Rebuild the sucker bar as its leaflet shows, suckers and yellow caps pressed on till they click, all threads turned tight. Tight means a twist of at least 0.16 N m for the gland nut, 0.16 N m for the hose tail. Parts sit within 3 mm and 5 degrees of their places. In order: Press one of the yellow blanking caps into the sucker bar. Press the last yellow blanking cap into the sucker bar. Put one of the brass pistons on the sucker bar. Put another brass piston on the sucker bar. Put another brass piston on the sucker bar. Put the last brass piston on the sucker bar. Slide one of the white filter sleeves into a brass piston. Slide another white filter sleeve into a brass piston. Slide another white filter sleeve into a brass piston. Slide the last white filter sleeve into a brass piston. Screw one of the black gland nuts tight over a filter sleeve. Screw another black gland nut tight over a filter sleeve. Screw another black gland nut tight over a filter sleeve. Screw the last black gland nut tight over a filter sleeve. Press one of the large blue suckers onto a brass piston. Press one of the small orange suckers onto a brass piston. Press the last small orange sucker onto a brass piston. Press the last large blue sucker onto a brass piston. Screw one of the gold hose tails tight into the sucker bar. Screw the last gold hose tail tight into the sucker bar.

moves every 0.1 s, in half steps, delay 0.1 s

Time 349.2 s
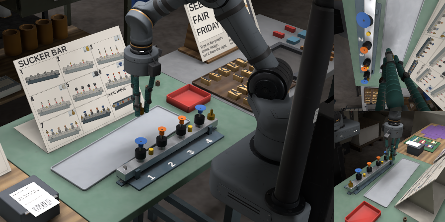C533 R490727607500600500403500476024e536622589

R492498446500462500500e501502476
R492500446498464500500e496498477
R490500445498462500500
R488502447498462500500
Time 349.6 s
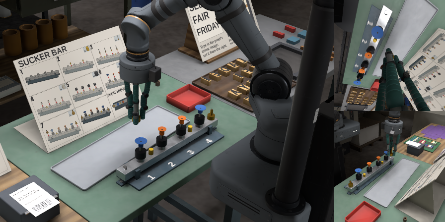C533 R488727595500600500413500450024e536622583

R490502445500462500500
R492502446500462500500
R492504446500462500500
R490506445498464500500
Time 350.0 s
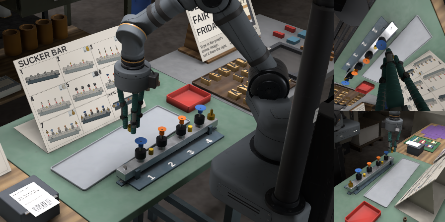C533 R485727584500600501431501427024e534621578

R488512443498474500500
R487516439498482500500
R491526449
R495534464500498502500
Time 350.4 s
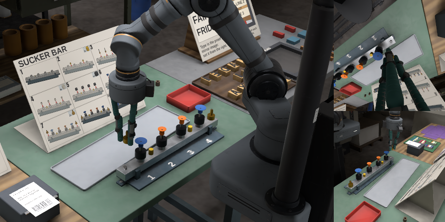C533 R483729573501600500447500415024e530622572

R497534483
R501530496
R500522500
R500514500
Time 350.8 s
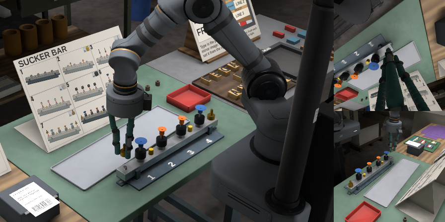C533 R481737566500600500449500414024e526625569

R500508502
R502508502
R500506500
hold
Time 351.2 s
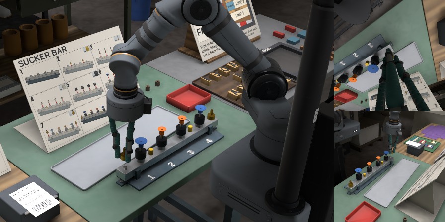C533 R481739566500600500449500414024e525626569

hold
hold
hold
R500512500
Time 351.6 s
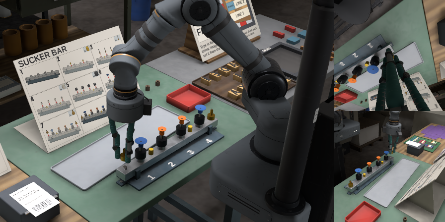C533 R481740566500600500449500414024e525626569

R500524500
R502530500
R502528500
R500522500
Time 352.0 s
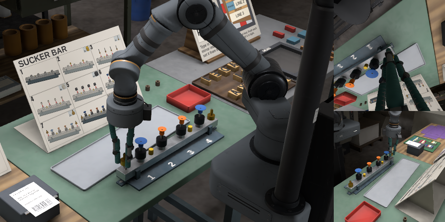C533 R482745566500600500449500414024e523628569

R500516500
hold
hold
hold
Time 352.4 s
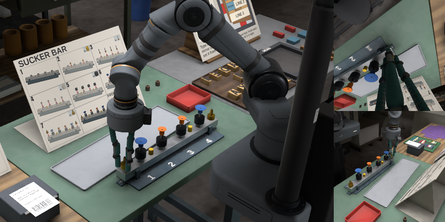C533 R482747566500600500449500414024e521630569

hold
R500502500500530500500
R500502502500564500500
R500502502500588500500
R500502502500600500500e504510503
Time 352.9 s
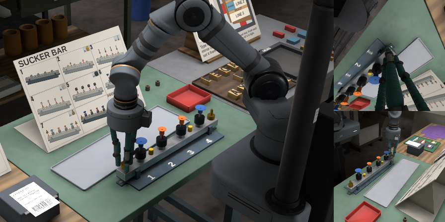C533 R482747566500600500425500434024e521630569

R500502502502604500500
R500502502502606500500
R500502502500608500500
R500502502500606500500
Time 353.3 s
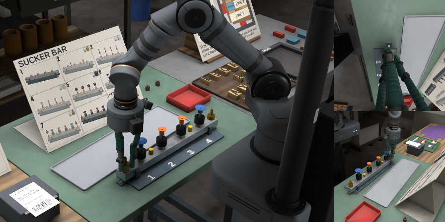C533 R482748566500600500400500506024e522631569

R500502502500606500500
R500502502502606500500
R500502502502606500500
R500502502500608500500
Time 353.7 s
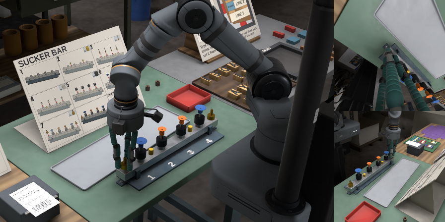C533 R482748566500600500434500575024e522631569

R500502502500606500500
R500502502500606500500
R500502502500606498500
R500502502500608498500
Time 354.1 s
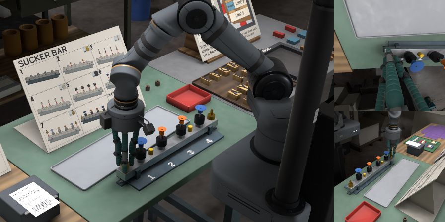C533 R482748566500600500508500600024e523632569

R500502502500606500500
R500502502500606500500
R500502502500608498500
R500502502500608498500
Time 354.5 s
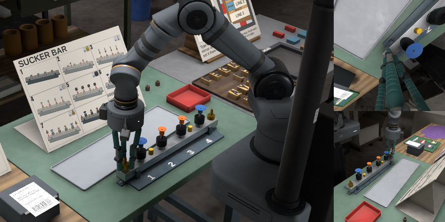C533 R482748566500600500577501564024e523632569

R500502502500606498500
R500500502500606498500
R500500502500606498500
R500500502500606498500
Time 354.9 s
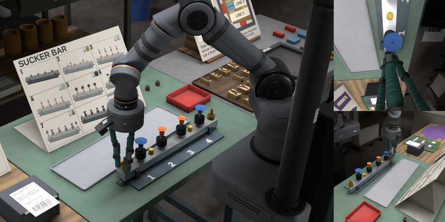C533 R482748566500600500599500490024e523632569

R500500502500606500500
R500500500500606500500
R500500500500608498500
R500500502500602500500
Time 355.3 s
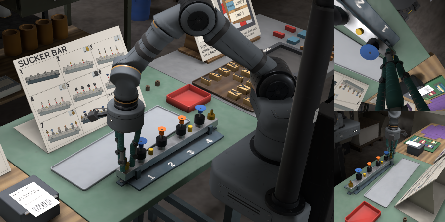C533 R482748566500600500562500422024e524633569

R500500502500582500500e522530500
R500500502500558498510
R500500500500530500500
hold
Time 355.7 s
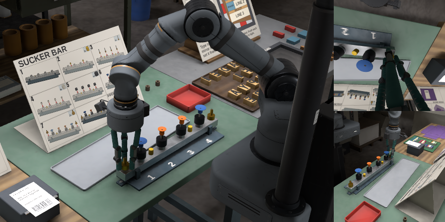C533 R482748567500600500513500401030e527637569

R498502500
R500500500500494500500
R500500500500468500500
R500500500500436500500
